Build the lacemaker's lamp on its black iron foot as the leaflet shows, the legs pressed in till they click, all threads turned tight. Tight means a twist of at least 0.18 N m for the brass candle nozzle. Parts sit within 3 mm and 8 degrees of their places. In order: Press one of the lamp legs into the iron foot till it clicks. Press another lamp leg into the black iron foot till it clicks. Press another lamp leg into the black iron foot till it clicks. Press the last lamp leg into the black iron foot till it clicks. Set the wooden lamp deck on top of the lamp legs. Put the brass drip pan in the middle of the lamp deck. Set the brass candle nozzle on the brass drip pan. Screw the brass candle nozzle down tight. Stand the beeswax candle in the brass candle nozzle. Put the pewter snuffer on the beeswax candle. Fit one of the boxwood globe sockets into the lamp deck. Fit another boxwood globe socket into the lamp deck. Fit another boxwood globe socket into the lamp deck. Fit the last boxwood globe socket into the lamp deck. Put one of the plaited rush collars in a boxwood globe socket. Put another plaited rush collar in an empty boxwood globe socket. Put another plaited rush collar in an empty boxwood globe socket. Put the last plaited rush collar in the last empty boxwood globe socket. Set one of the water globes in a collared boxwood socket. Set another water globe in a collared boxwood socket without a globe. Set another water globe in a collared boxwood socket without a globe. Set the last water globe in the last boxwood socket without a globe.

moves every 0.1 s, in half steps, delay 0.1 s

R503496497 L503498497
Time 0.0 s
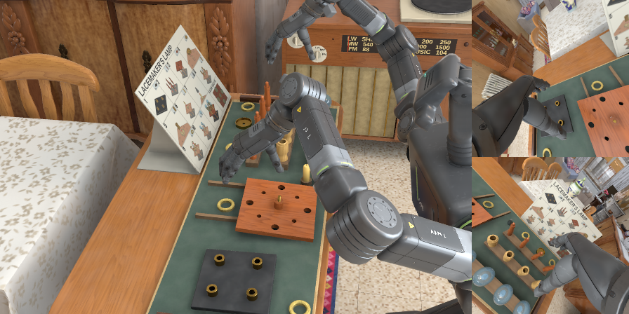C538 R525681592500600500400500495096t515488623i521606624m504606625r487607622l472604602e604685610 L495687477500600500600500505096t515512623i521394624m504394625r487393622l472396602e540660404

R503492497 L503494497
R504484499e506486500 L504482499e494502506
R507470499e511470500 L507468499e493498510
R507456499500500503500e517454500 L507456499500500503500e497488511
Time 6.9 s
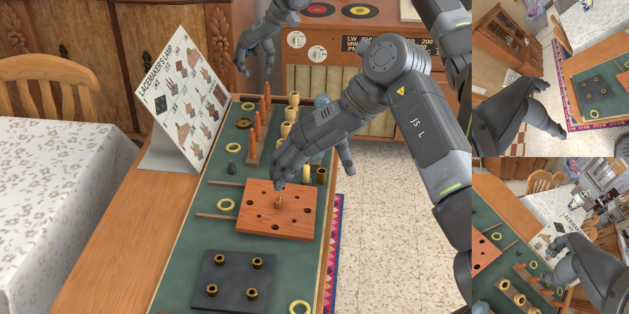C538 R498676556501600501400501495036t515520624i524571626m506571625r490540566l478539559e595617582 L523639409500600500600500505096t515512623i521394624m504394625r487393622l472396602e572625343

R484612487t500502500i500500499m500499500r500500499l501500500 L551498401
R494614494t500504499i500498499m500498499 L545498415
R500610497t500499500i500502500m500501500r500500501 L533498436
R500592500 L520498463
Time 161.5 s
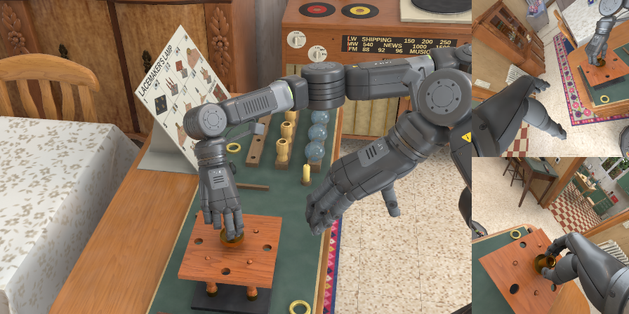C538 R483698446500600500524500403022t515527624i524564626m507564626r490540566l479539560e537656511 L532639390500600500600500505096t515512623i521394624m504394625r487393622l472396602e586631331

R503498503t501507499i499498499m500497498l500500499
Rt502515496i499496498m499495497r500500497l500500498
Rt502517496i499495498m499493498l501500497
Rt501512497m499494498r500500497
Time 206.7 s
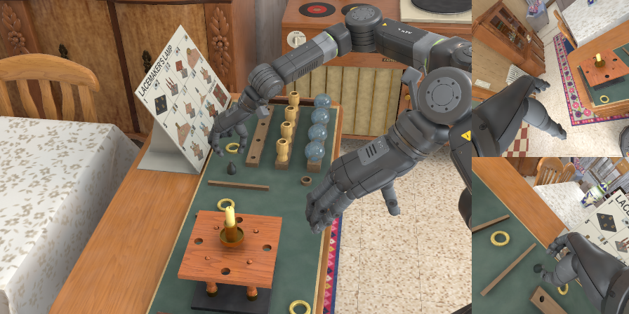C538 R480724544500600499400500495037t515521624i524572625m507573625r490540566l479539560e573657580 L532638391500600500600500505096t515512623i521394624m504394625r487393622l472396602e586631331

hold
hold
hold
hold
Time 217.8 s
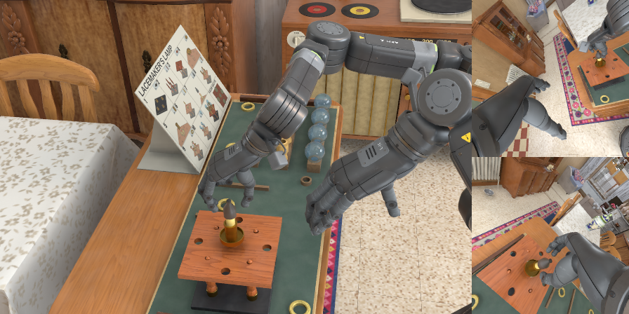C538 R483679447498600501400498495045t515517624i524577626m506576625r490540566l478539559e539637522 L532639390500600500600500505096t515512623i521394624m504394625r487393622l472396602e586631331

R524488575e517490574
R532522600e521510598
R535536612e528522608
R535536609499500499500e535522603
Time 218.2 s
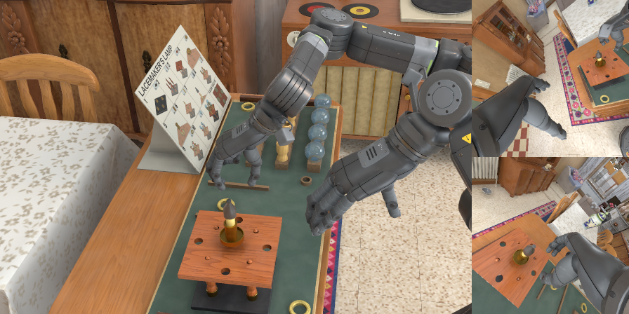C538 R488680463497600500400497495045t515517624i524577626m506576625r490540566l478539559e543637539 L532639391500600500600500505096t515512623i521394624m504394625r487393622l472396602e586631331

R537538610500500497500e542524602
R538536606e549522598
R537536608
R537538608
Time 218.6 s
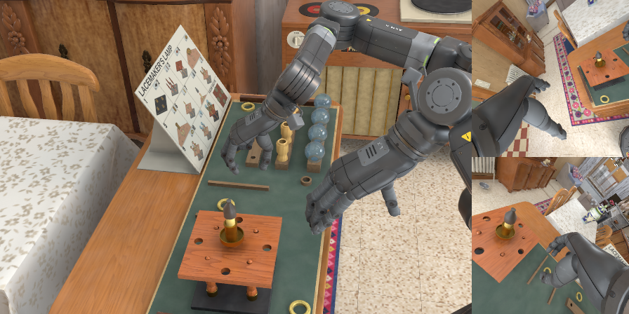C538 R495688484498600500400498495045t515517624i524577626m506576625r490540566l478539559e552641559 L532639390500600500600500505096t515512623i521394624m504394625r487393622l472396602e586631331

R535536609
R535536609500500497500
R537536608
R535536606e589522572
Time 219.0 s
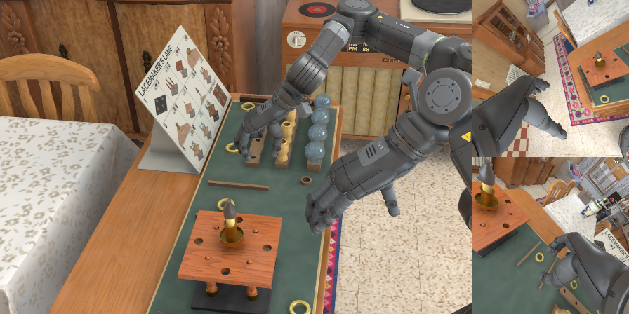C538 R502695505499600500400499495045t515517624i524577626m506576625r490540566l478539559e567647575 L532639391500600500600500505096t515512623i521394624m504394625r487393622l472396602e586631331

R535536606e592518564
R535536606e596518557
R535536606e597516550
R535538606499502499500
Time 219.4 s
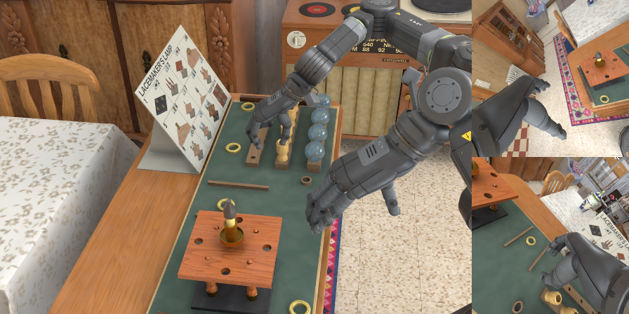C538 R508703526499600500400499495045t515517624i524577626m506576625r490540566l478539559e586651587 L532639391500600500600500505096t515512623i521394624m504394625r487393622l472396602e586631331

R535536606
R534538602
R531540591
R522542565
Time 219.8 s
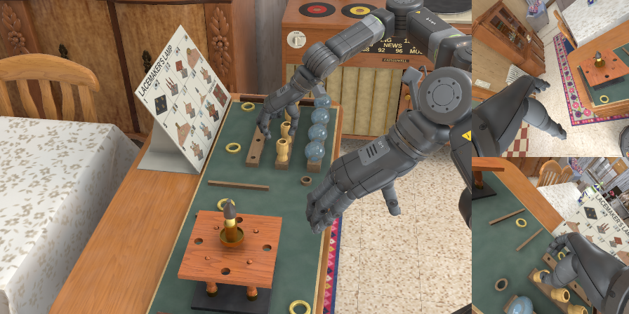C538 R515711546500600499400500495045t515517624i524577626m506576625r490540566l478539559e603653592 L532638391500600500600500505096t515512623i521394624m504394625r487393622l472396602e586631331

R511542537501500499500
R503532511
R500516500
hold
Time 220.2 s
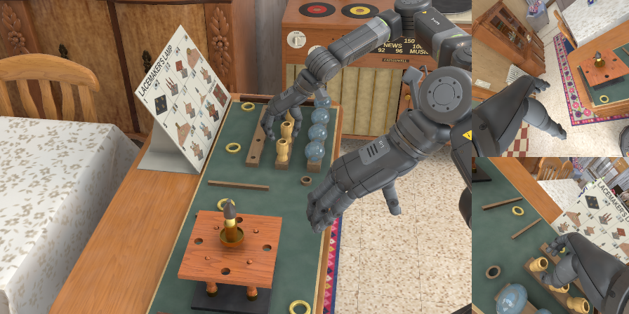C538 R516717551500600500400500495045t515517624i524577626m506576625r490540566l478539559e606654593 L532638391500600500600500505096t515512623i521394624m504394625r487393622l472396602e586631331

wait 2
R500498500
hold
R497498497
R497498497
hold
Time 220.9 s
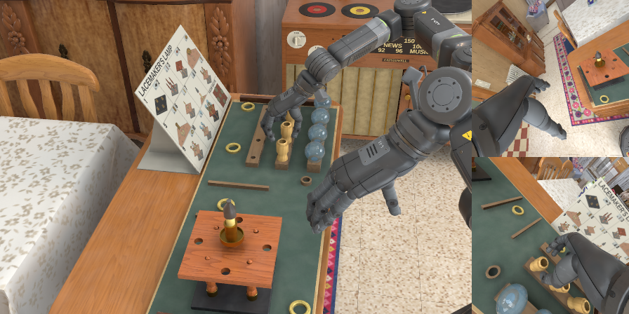C538 R516717551500600500400500495045t515517624i524577626m506576625r490540566l478539559e606654593 L532638391500600500600500505096t515512623i521394624m504394625r487393622l472396602e586631331

hold
hold
R501510499
R499524499
R499534499
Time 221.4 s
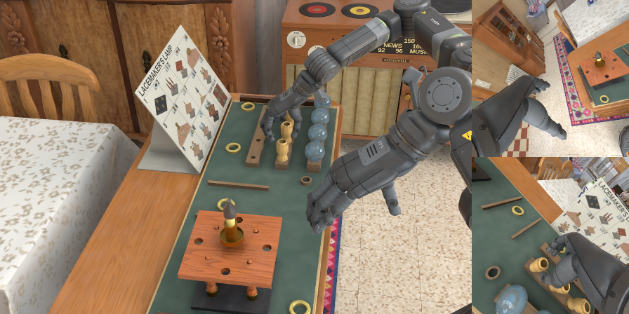C538 R516719551500600500400500495045t515517624i524577626m506576625r490540566l478539559e606654593 L532638391500600500600500505096t515512623i521394624m504394625r487393622l472396602e586631331

R499534499
R500532497
R500526500
R500516500
